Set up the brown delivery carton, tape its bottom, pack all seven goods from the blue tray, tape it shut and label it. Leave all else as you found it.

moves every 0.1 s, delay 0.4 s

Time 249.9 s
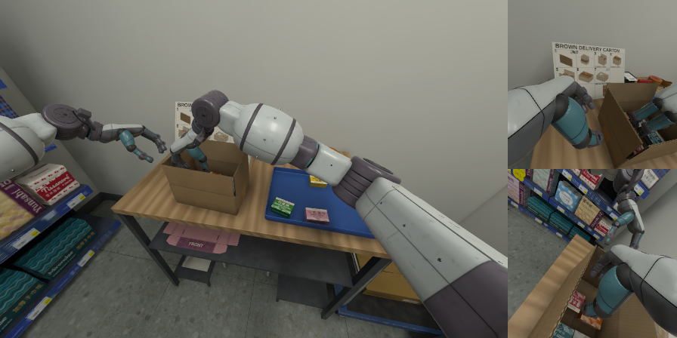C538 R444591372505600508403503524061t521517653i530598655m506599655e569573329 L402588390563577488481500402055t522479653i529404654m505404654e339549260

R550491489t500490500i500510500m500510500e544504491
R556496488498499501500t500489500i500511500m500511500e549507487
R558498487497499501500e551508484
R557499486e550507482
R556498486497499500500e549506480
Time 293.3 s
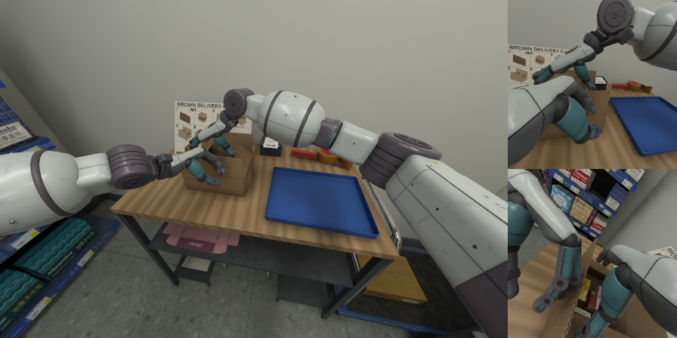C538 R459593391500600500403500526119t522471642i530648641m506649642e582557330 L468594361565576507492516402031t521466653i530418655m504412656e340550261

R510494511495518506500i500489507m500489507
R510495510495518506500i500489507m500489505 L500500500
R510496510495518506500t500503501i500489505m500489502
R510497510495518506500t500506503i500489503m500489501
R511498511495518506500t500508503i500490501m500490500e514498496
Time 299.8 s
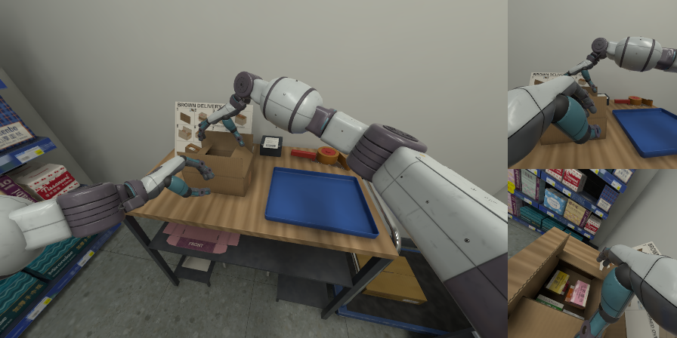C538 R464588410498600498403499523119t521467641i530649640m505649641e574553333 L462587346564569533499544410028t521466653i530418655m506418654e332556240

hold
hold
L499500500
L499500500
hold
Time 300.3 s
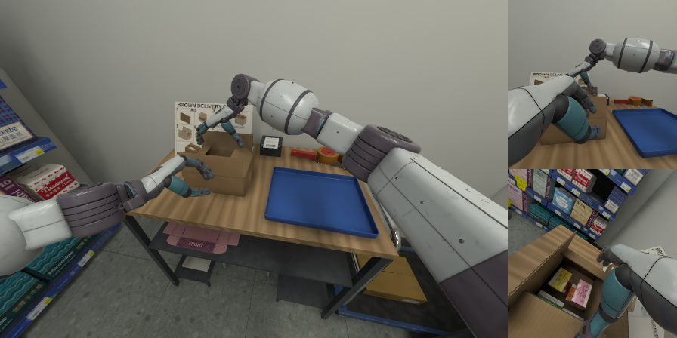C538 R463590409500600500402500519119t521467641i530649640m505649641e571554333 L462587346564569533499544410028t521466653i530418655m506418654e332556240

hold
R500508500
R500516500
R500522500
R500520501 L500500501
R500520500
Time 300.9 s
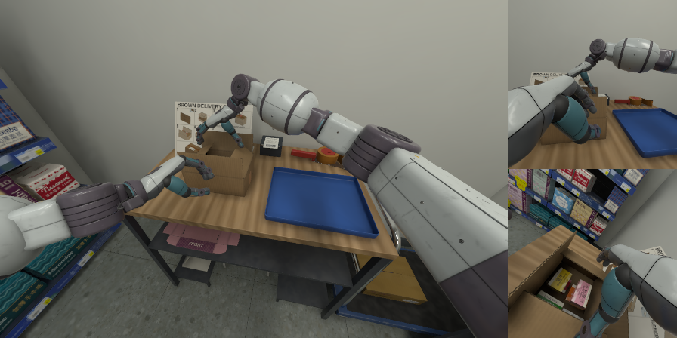C538 R463590409500600500402500519119t521467641i530649640m505649641e571554333 L462587346564569533499544410028t521466653i530418655m506418654e332555239

R500521500
R500521500e501508498
R500521500e501507499
R500519498i500500501m501500501
R500518494499500500500
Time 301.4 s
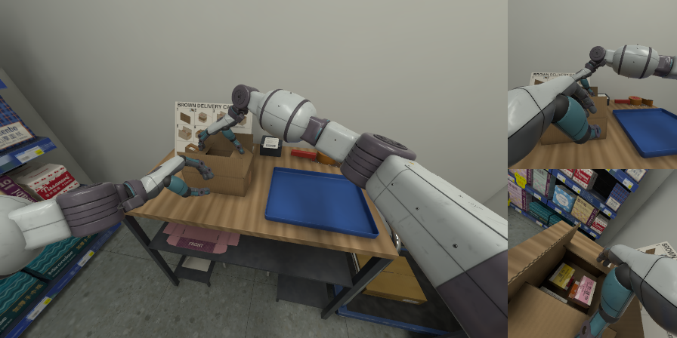C538 R463599409500600500402500519119t521467641i530649640m505649641e571559332 L462587346564569533499544410028t521466653i530418655m506418654e332555239

R499512490t501500500m501499502
R498509486
R497506483t504500500m502497502
R497505482
R497505483t505499500m502496502
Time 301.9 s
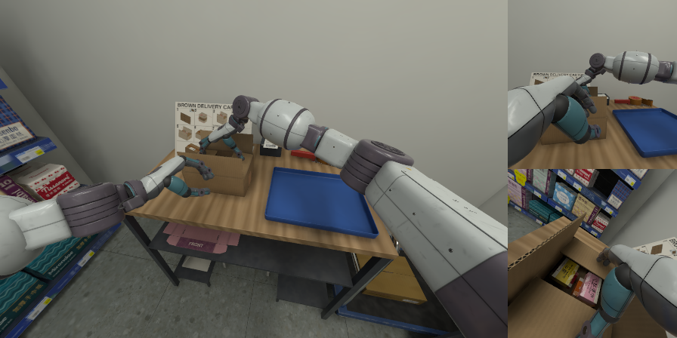C538 R463606409500600500402500519119t519466640i530649641m505651641e572563332 L462587346564569533499544410028t521466653i530418655m506418654e332556240

R496505483m502496502
R497505483t505500500
R497506483m503497501e508500498
R497506483
R496505483t504499499
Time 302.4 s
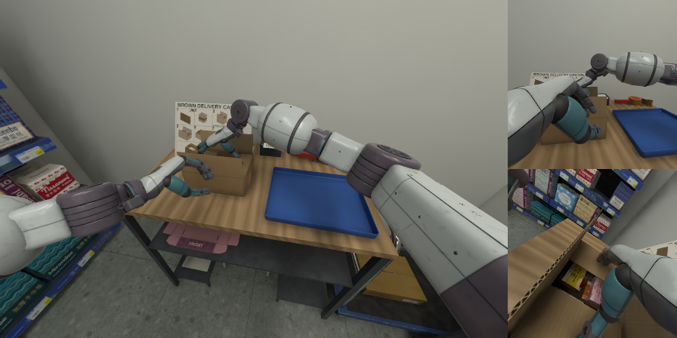C538 R461607402500600500402500519119t520467640i530649641m505651641e576565331 L462587346565569533499544410028t521466653i530418655m506418654e332556240

hold
R499505495
Rt505499500m501499501
hold
hold
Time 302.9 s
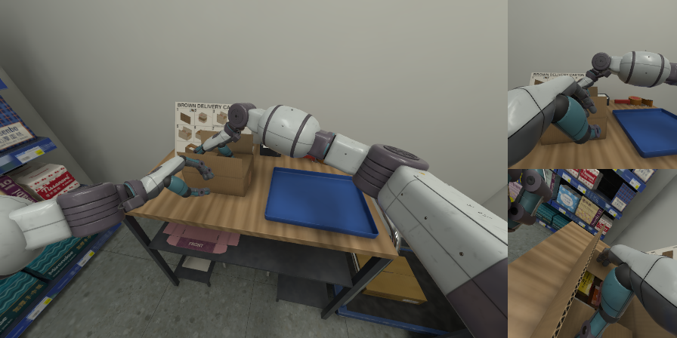C538 R460607394500600500402500519119t521467640i530649641m506648642e580565330 L462587346564569533499544410028t521466653i530418655m506418654e332556240

Rt505500500m501500501 B504499500
B516496500
B531493500
Rm499500500 B541491500
R502509508t498500500 B540491500
Rt496501500m497499501 B529493500
Rt495501500
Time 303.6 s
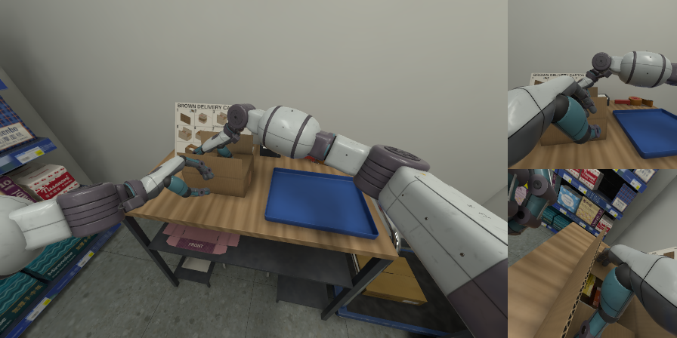C537 R460607393500600500402500518119t524467641i530649641m508648642e581565331 L462587346565569533499544410028t521466653i530418655m506418654e333556241

Rt494500499m497499501
Rt494499499m497499501
hold
hold
Rt503500500m501499501
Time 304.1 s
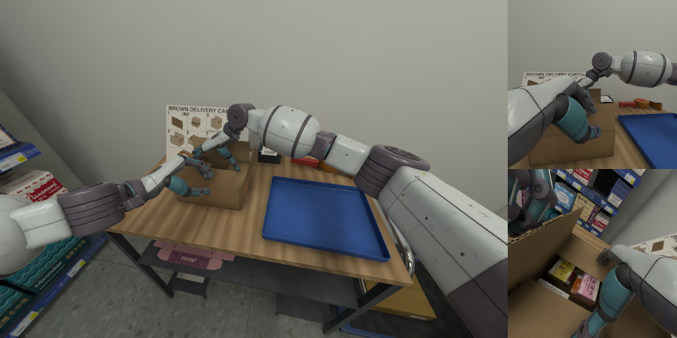C538 R459608392500600499402500519119t526467641i530649641m507650642e580564327 L462588346564569532498543410028t521466653i530418655m506418654e332555237

Rt503500500m500499500
Rm500499500
hold
hold
R500502501500500501500t502501500 L503501511499500500500
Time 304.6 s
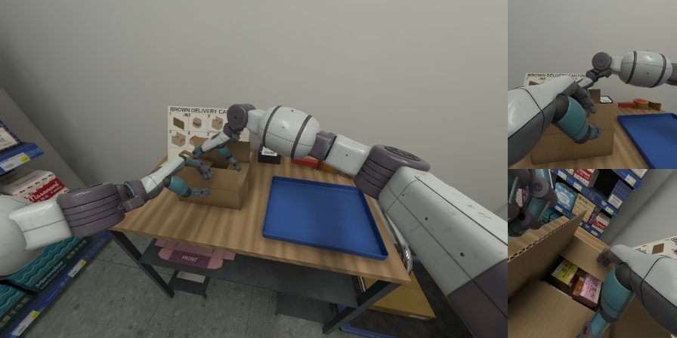C538 R459608392500600500402500518119t520466640i530649641m506650642e580565329 L462587346564569533499544410028t521466653i530418655m506418654e332556239

R500502501500500502500 L505501520
R501503501t503501500m500499501 L507501526497500500500
Rt503500500 L507503526496500500500
L507504526495500500500m500500501
Rt503500500 L508506524494500500500m500498501
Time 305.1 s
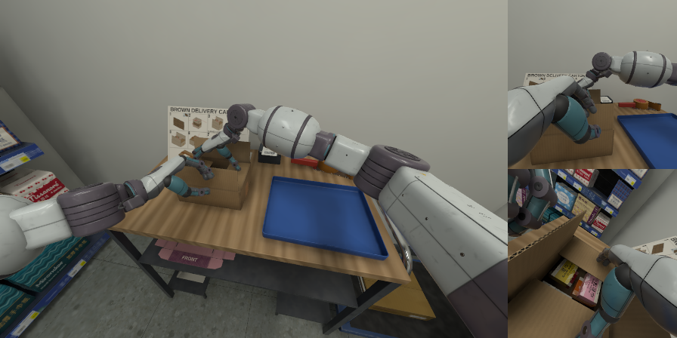C538 R459607393499600500402499519119t520466640i530649641m506649641e581565330 L462587347564569533499544410028t521466653i530418655m506418654e333556241

L506505517
Lm500495502
hold
Lm500494502
Lm499494502
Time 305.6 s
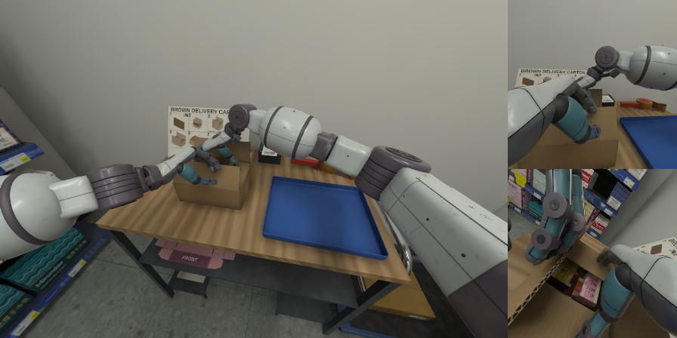C538 R460607393498600500402498518119t521467640i530649641m506649642e581566330 L465588359565571528499537407026t521466653i530418655m506421653e337557253

L503504506496500500500m499494502
L507508513491500500500m499493502e508491520
L511512519487500501500m500494501e511487529
Rm500498501 L514514520485500501500
L511513515487500501500
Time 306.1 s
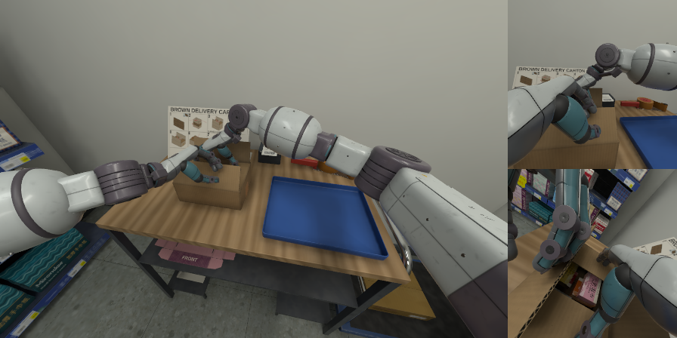C538 R459607393498600500402498518119t521467640i530649641m506650642e581566330 L466589361565571527499536407027t521466653i530418655m506420654e338557255

hold
Rt502500500 L501504502497500500500
Rm499498501
hold
hold
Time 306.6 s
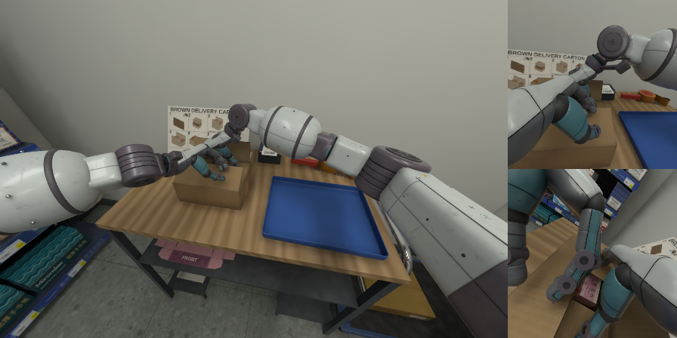C538 R459607393498600500402498518119t522467640i530649641m506649642e581566329 L471593367564575513500518402028t521466653i530418655m506418654e342552266

R501482504
R501460507 Lm500497502
R501443509t501499500e496469506
R502445508500501500500t499502501i500496502m500499501e495468506
R505454509499504501500t499506503i500493505m501496504e500474503
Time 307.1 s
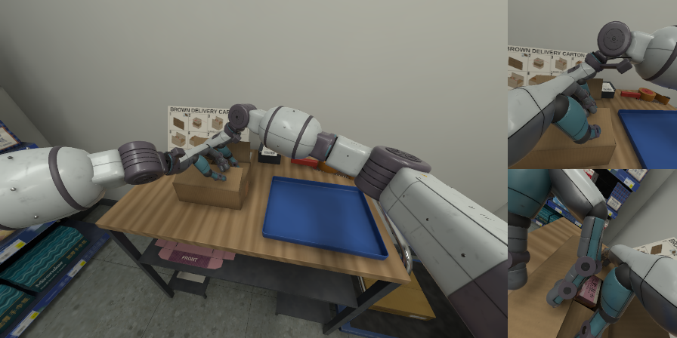C538 R459607393498600500402498518119t522467640i530649641m506649642e581566330 L471593367564576512500516401029t521466653i530418655m506417654e343552267

R508469510498508502500t499510505i500490507m501492506 Lm500498501
R510483510497512504500t499511506i500489507m500490507
R510490510497516505500i500489507m500489507 Lm499498500
R511495509496518505500t500505504i500489506m500489506 Lm499498500
R511496508496519506500t500504503i500489504m500489503 Lm499498500
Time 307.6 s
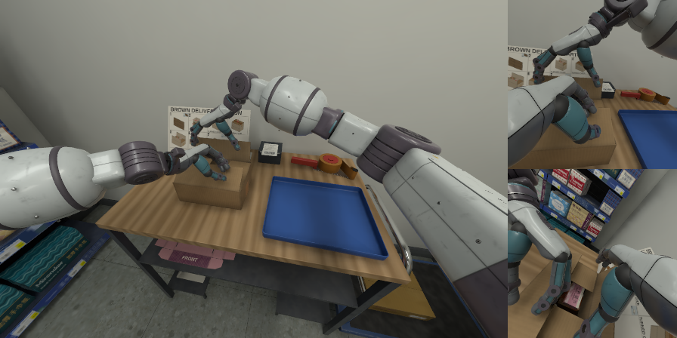C538 R461584396497600500402497520119t522469642i530645644m505647644e580553332 L471593367564576512500516401029t521466653i530418655m506417655e343552268

R512497509496519506500t500505503i500489502m500489501
R512498510496519506500t500507503i500490500m500490500e519499494
R512498510496518506500t500509503i500491500m500490500 Lm500499501
R512499509496518506500t500510502i500491500m500490500
R513499509496518505500t500509501i500490500m500489500
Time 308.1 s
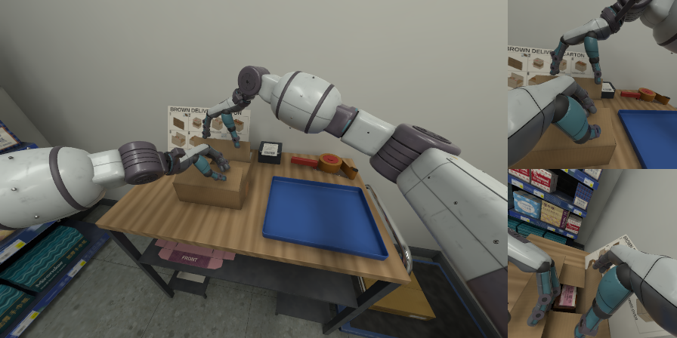C538 R465578400489599495412492546119t521481649i530628654m506629654e587552330 L471593367564576512500516401028t521466653i530418655m506417654e343552267

R513499509496519505500t500508500i500495500m500489500 Lm499499501
R512498509496519505500t500509500i500496500m500495500
R512499509496519506500t500510500i500496500m500497500 Lm499500501
R511499509496518506500t500510500
R512499509496518505500t500503500m500498500e510498496
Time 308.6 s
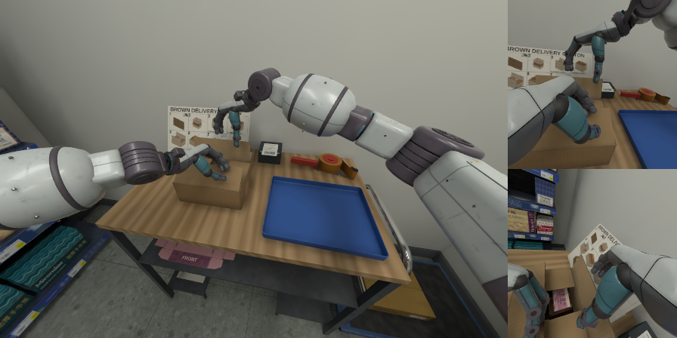C538 R472576405476597493435489575094t521496653i530609655m506610654e595552327 L471593367564576512500516401028t521466653i530418655m506417655e343552267

R512499509497519505500t501510501i500492500m500495500e510497496 Lm500499500
R512499509497519505500t500502500i500499500m500499500 Lm500499500
R513500509496519505500t500503500i500499500
R513500510496518505500t500499499i500504500m500502500
R514501511496518505500
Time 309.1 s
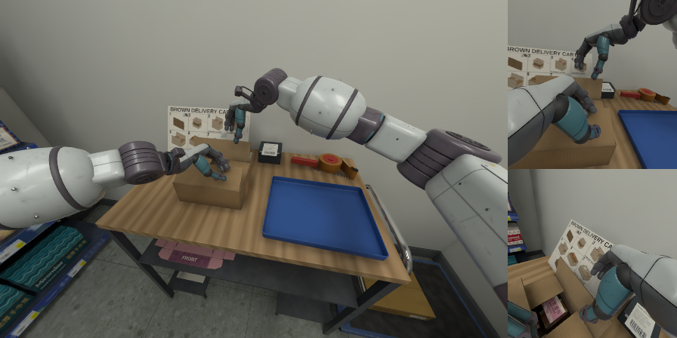C538 R477575410464593496464490593077t521508653i530605655m506605654e601553325 L471593367564576512500516401028t521466653i530418655m505418655e343552267

R514502513496519505500
R515502513496519505500
R514503513496518505500e501501499
R514503513496518505500
R514503513496519505500
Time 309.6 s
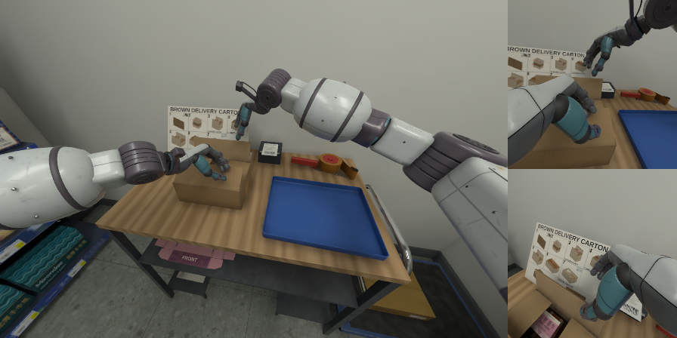C538 R484575415455589503497495600073t522511653i530605655m506604654e604554323 L471593367564576512500516401028t521466653i530418655m506418655e343552267

R514504512496519505500 Lm500499500
R514503512496519505500
R513504511496519505500e496501502
R511507510496518505500t500499500i500501500m500501500e495501502
R510516510497514504500t500495500i500504500m500505500e496506501
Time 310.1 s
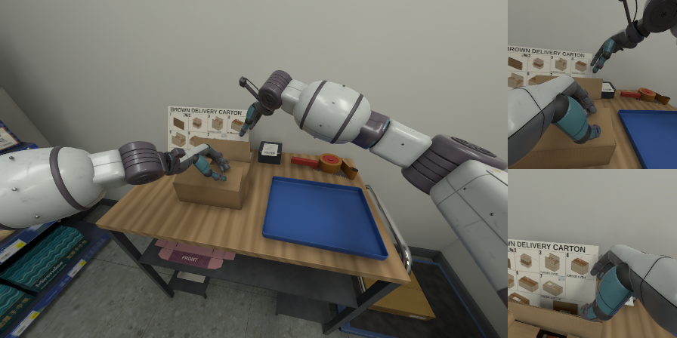C538 R491576422449585512529504596073t522511653i530605655m506605654e604556323 L471593367564576512500516401028t521466653i530418655m506418655e343552267

R509526509498510503500i500505500e498512499
R506542505499506501500i500503500e500520497
R502547502e500522496
R500536500 Lm499499501
hold
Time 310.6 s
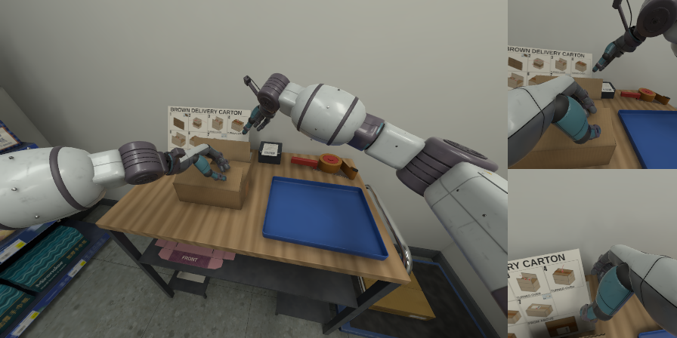C538 R497580428446581522555513583079t522508653i530607655m506608654e602557324 L471593367564576512500516401028t521466653i530418655m506418654e343552268

hold
hold
hold
R498497493 L500505502
R497493486 L501508504
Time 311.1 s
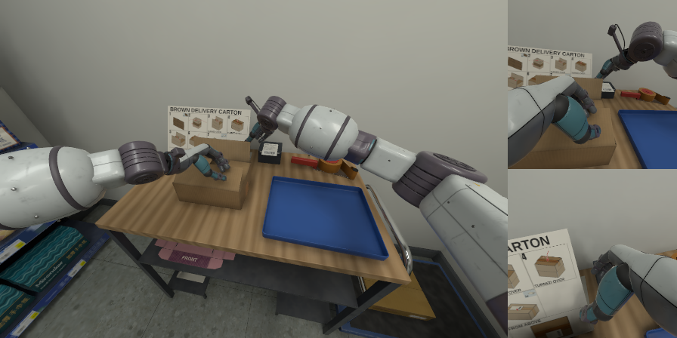C538 R498595428446581524557514581082t522506653i530609655m506609654e602565322 L471593367564576512500516401028t521466653i530418655m506418654e343552267

R496490481500499500500 L501509504m500498501
R496490481t500501500 L501509504
R495493481499497500500
R494496481499494500500t500501500i500499500m500499500e509496496 Lm500496502
R493499480500492500500
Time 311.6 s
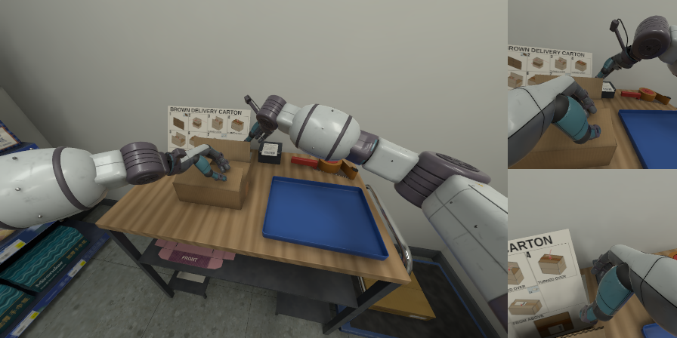C538 R497593425447581524558514581082t522506653i530609655m506609654e603565322 L471595368564576512500516401027t521466653i530418655m506419654e343552268

R494500480500492500500t499500500m500498500 Lm499495502
R493504480499491500500i500498500 Lm499494502
R493505481499490500500
R493509482500490500500t498496500 Lm500494503
R493511482500489500500t497495500i500499500m500499500 Lm500493503
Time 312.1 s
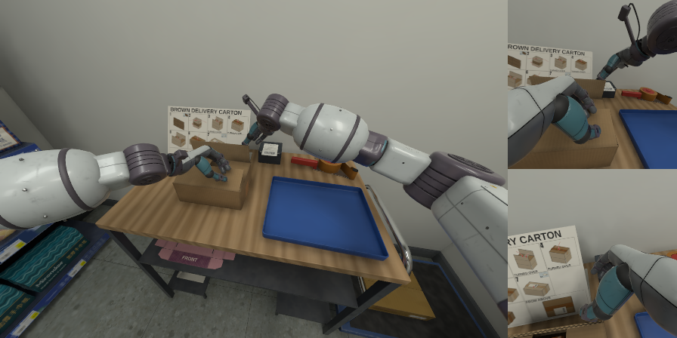C538 R494590415445581520551514585078t522510653i530609655m506609654e607564320 L471596369564576512500516401027t521466653i530418655m506420654e344553268

R492515484500488500500t496493500e509505494
R491517486500488500500t495492500i500498500m500498500e508505495 L500504501m500492503
R492520487500488500500t494490499e506507495 L501506502
R493521489499488500500t494489499i500499500e506508494 L501509504m499492503
R498522491499490501500t494488499e507508493 L501511508m499492503
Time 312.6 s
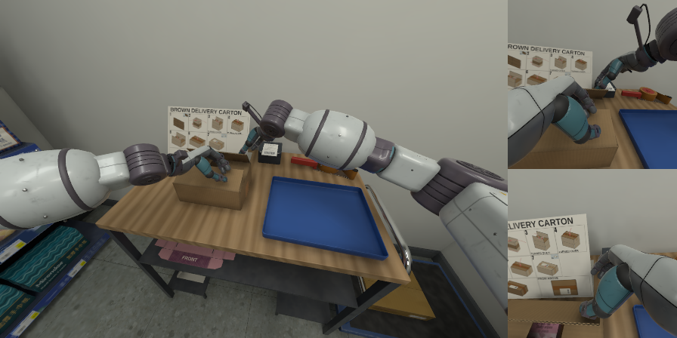C538 R491593406443581511538514591071t525515653i530607655m506607654e611567317 L471596369564576512500516401027t521466653i530418655m506420654e344553269

R502522493500494500500t494490499 L501513513501500500500
R504516496 L502510519m500492502
R502508499501499500500 L503506522502499500500
L502503524m500496501
Rt495500500 L502504522502500500500m499501500e508499513
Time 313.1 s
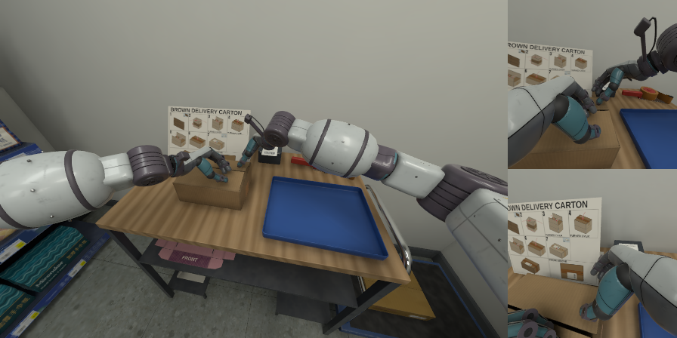C538 R488602400441581499518515597076t522509653i530605655m506606654e615569315 L472598371564576512500516401028t521466653i530418655m506418655e345554270

Rt495502500 L501506516m500505499e506500509
Rt496503501 L501509508t497498500m500506498
Rt496503500 L499508503t496498500
Rt497504500
Rt497505500 Lm500501500
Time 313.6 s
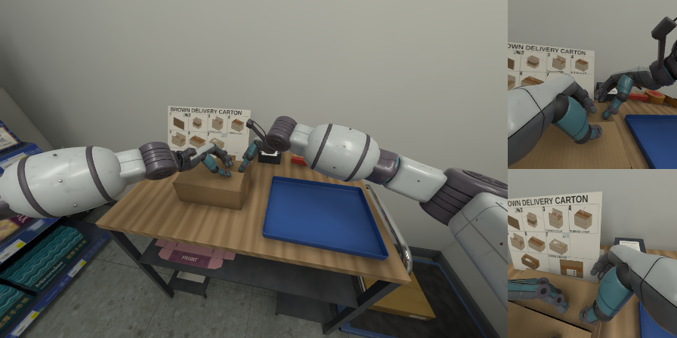C538 R489604398441581498517514597080t521505653i530605655m506606654e616570313 L473600381564575514499518402032t524467653i530418655m505412656e348556276

Rt497506500 Lt495498499m500501500
Rt497506500 Lm500502500
R505497502t497507500 Lt495499499
R511486501t497508500 L500504501t495500499m500501499
R520480502500500498500t501502500i500497500m500497500 L500505501
R527482505500500495500t503502500i500495500m500495500 L500506500
R536491512500501491500t503503500i500495500m500495500e513481496 Lt496500500
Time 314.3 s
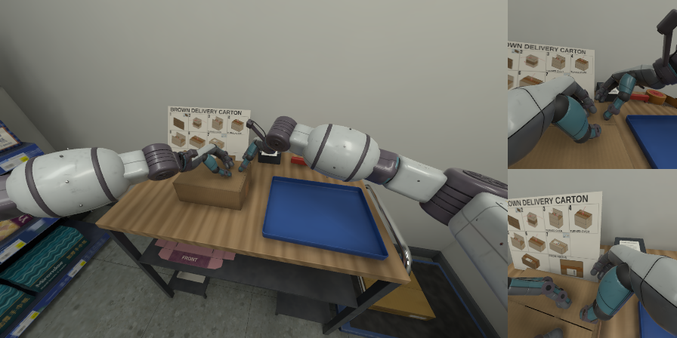C538 R489604398441581498517514597078t520507653i530605655m506606654e616571313 L473601382564575514500519402027t523465653i530418655m506417655e349556277

R543500518499501488500t501504500i500495500m500495500e511481497 L499506500
R547505521499501486500t501504500e508483498 Lt499499500i500502499
R548507522499501485500t501504500i500497500e507486498 Lt500496499i500504499
R548507522499501484500t501500500i500499500e505486499
R548508521499501484500t500501500i500499500m500499500e504488499
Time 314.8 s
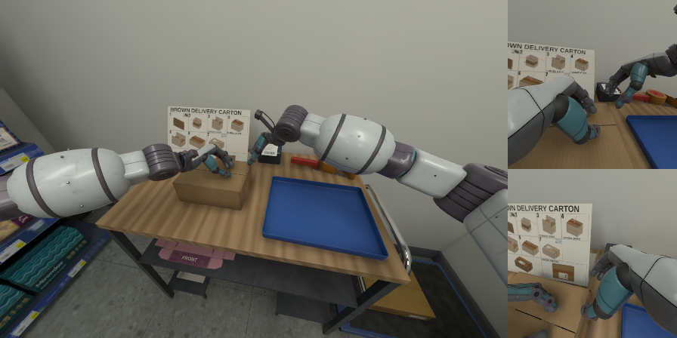C538 R500597400447585499519513597066t521514653i530601655m506601654e621565312 L473602383564575515500519402027t521465652i530418655m506418654e349557277

R548508521500501485500i500501500e504489499 Lt499499500
R548509520500502486500e505491498 Lt499500500
R549510520500502487500e505493497 Li500499500
R549510520500501488500e505494497 Lt499502500
R549511519500501488500m500501500e505495497 Lt499502501
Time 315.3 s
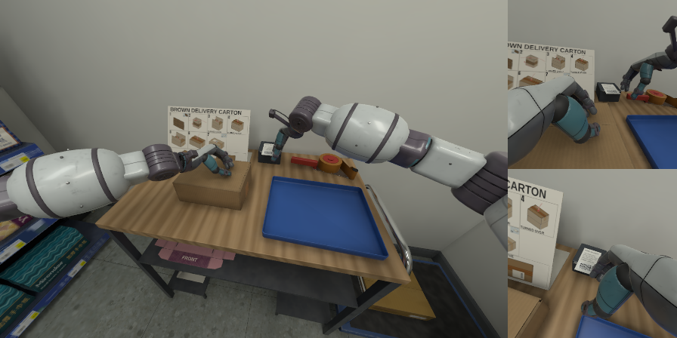C538 R525601411470595498523509597059t522518653i530597655m506598654e625558310 L473602382564575515500519402022t522462652i530422654m506418654e349557277

R549512518500501489500e504496498
R549510518500501489500
R549511518500501489500
R538510514500501491500 L500505500i500499500
R520505508500500495500 Lt499503501
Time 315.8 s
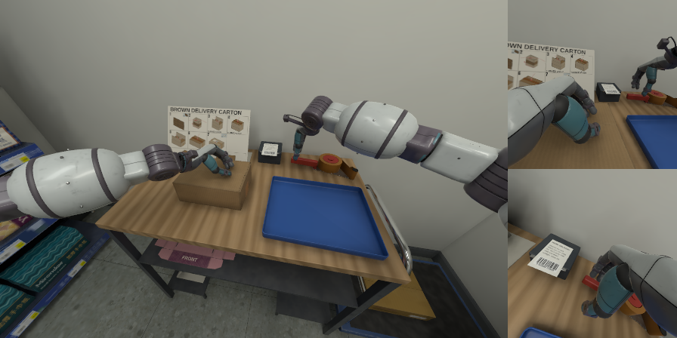C538 R551605420491600498527504596059t521518653i530598655m506597654e627554309 L473602382564575515500520402022t523462652i530421654m506418654e349557277

Li500499501m500500501
Li500499501
hold
hold
hold
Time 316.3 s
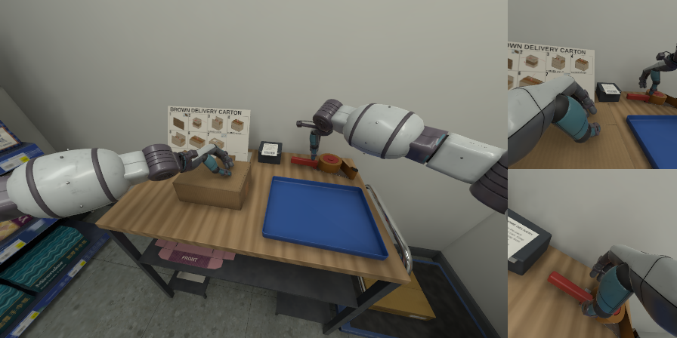C538 R572610427506600498528501596059t521518653i530598655m506598654e629554308 L473602382564575515500519402023t523462653i530420654m506418653e349557276

R499502501
hold
Li500499500
R500501501
hold
hold
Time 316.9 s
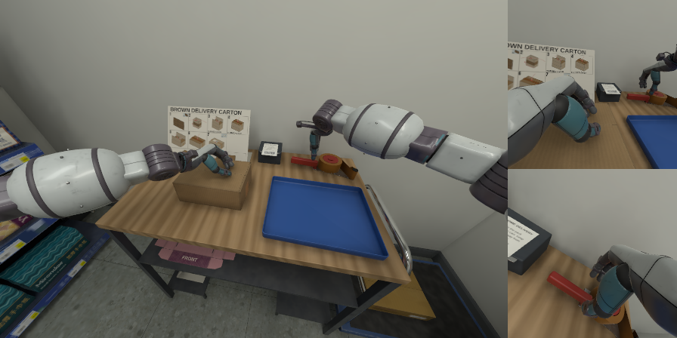C538 R572610427507600498528500596059t521518653i530598655m506598654e629554308 L473602383564575515500520402023t523462653i530419655m506419654e349557277

R499508500500501500500t500502500i500498500m500498500
R497515500500502500500t500505500i500495500m500495500 L500506500
R497520499500503500500i500495500e496505503
R497519500t500504500i500495500m500495500 L500507500
R498519500500502500500t500504500i500495500m500495500
R498520500t500504500i500495500m500495500
R499519501t500504500
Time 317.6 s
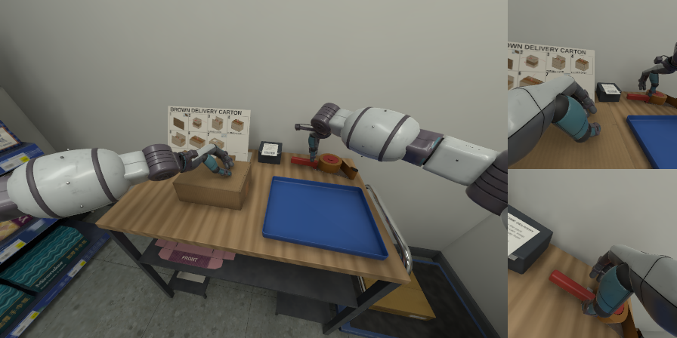C538 R571614427506600498530500596053t522521653i530594655m506595654e628555308 L473602383564575515500520402024t523462653i530418655m506419654e349557277

R500518501t500502500m500499500
R500512501t500507499i500495499m500498500
Rt499500500i500499500m499500500
Rt499500500i500501500
R499501500t500500501i500500501m500499500
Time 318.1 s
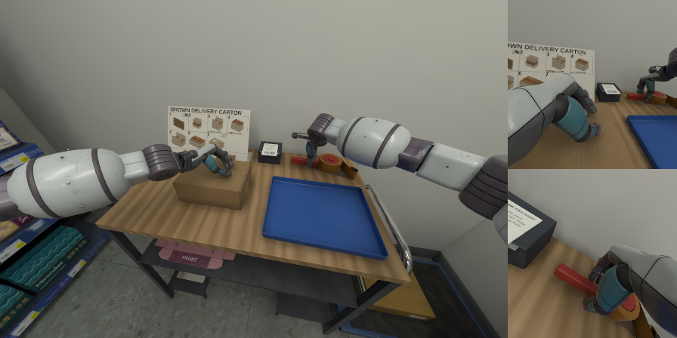C538 R570622427506600498532500595041t522527653i529588655m506588654e627559309 L473602383564575515500520402024t523462653i530418655m507419654e349557277

Rt500504500i500496500m500495500
Rt500505500i500495500
Rt500506500i500494500m500495500
Rt500505500i500495500m500495500
Rt500504500i500494500m500495500
Rt500505500i500499500m500495500
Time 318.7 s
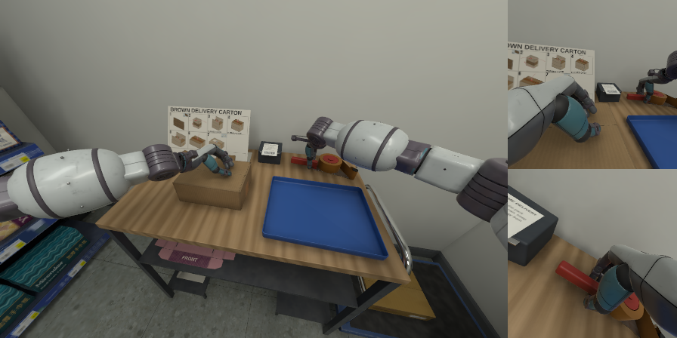C538 R570625427506600498532500595034t521530654i529585655m506586654e627560309 L473602383564575515500520402024t523462653i530418655m507419654e349557277

Rt500505500m500495500
Rt500504499i500495499m500499500
R500501501t501514495i500488496m501496497
Rt502524491i500482494m501492496
Rt503527490i500482494m501491496
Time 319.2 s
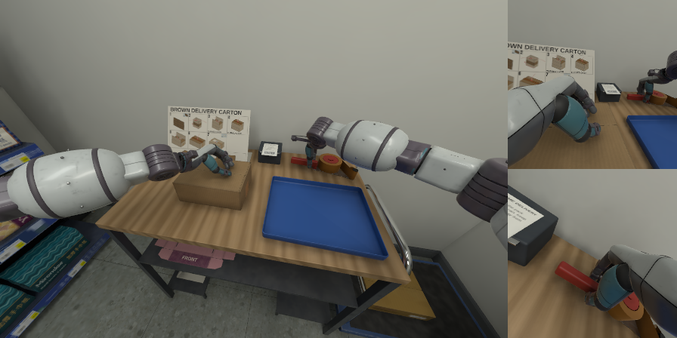C538 R570625427506600498532500595021t522537654i529578655m505579654e627560309 L473602383564575515500520402024t523462653i530418655m507419654e349557277

Rt503527490
Ri499482494
hold
hold
R505483499499500498500t502522493i500485495m500493498
R510465497498500496500t502519494i500487496m500494498e506482498
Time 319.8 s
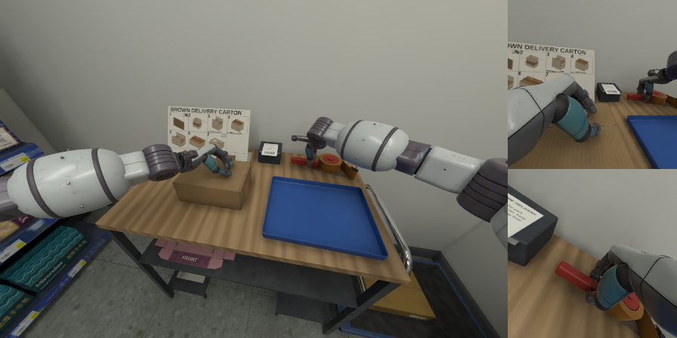C538 R570625427506600498532500595016t522540653i530576655m506577654e627560308 L473602383564575515500520402024t523462653i530418655m507419654e349557277

R514453497499500495500t502517495i500488496e507474499 L500506499
R514454496498500495500t502515496i499488496
R518457495498500496500t502514496i499489497
R522460494498500496500t502514496i499490497m500493497
R527464492498500495500t502514496i500491497
R529465490498500495500t502513496i500492497e514481488
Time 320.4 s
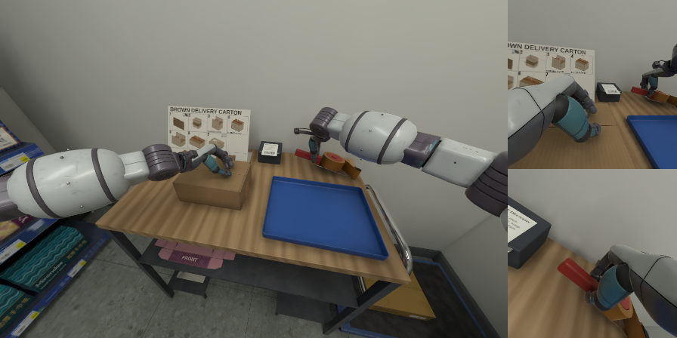C538 R573614426510599497532500595017t521540653i530576655m506578655e628554308 L473602383564575515500520402024t523463653i530418655m507419654e349557276

R531468490499500496500m500494497e515482487
R534471489499500496500e517485484
R537476488e517490484
R539479487498501497500t502513497i500493498e518492481
R541482487499501499500e519494479
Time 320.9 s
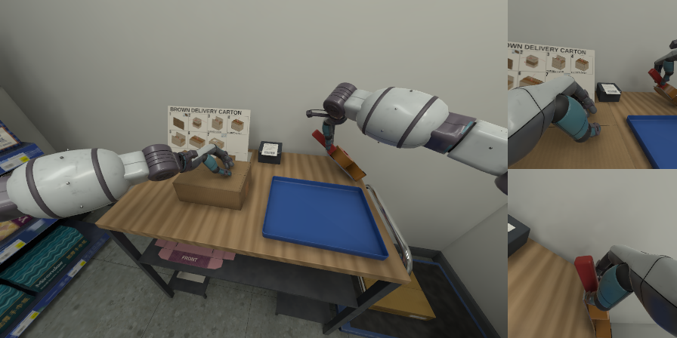C538 R585594422517598494531500595018t522539653i530575654m506578655e634546304 L473602383564575515500520402024t523462653i530418655m507419654e349557276

R540483487500500501500e521495475
R534477489501500504500i499493498e520494475
R523469492502500506500e514492482
R505460497502499504500e505489493
R488456500502497502500e498487502
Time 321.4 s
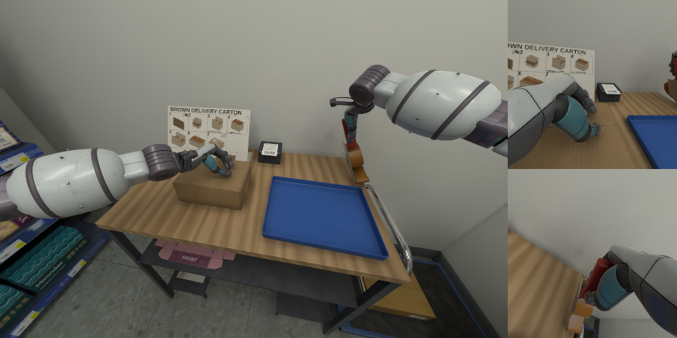C538 R604582415521597493532500595018t522538653i530575654m506578655e644540294 L473602383564575515500520402024t523462653i530418655m507419654e349557276

R470461502502493501500e493488508
R459467501502490502500e493491508
R453472501503488503500e492492509
R451475501503488503500t499512496e492494509
R449475501504488503500e491493510
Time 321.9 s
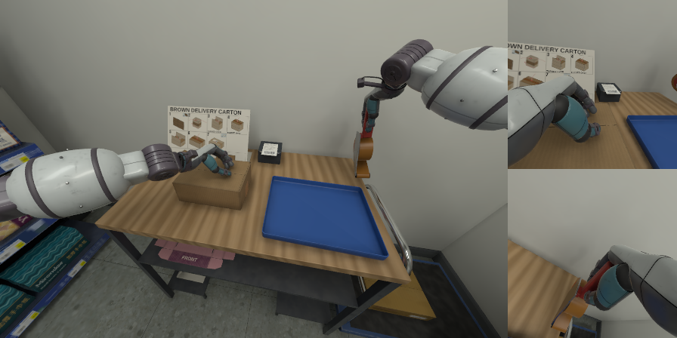C538 R612566412514599496530499595018t523539653i530576655m506578654e649536287 L473601383564575515500520402024t523462653i530418655m506419654e349557276

R448481501503488503500e488495514
R447484501503489503500e488496513
R447488502503491503500e486498515
R445493501503491503500e484499517
R445498501502491502500e483499517
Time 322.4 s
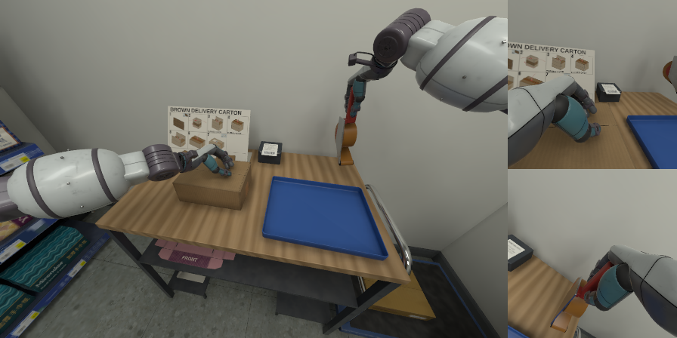C538 R592553412511599503513496599018t523539653i530576655m506578654e645532292 L473602383564575515500520402024t523463653i530418655m506419654e349557276

R444497501502491502500e482498517
R443496502503491502500e480498518
R444500501503491502500e479502519
R444498501503491503500e478502519
R445498501502492503500e478502518
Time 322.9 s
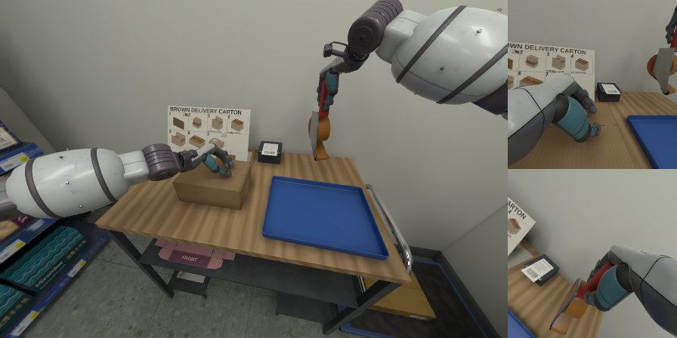C538 R562548413505599510494491599018t523538653i530576655m506578654e637531300 L473602383564575515500520402024t523462653i530418655m507419654e349557276

R444497502503492503500e475501519
R444498502503491503500e475501518
R444498501503491503500e475501517
R445499501503491502500e473500517
R448498501503492502500
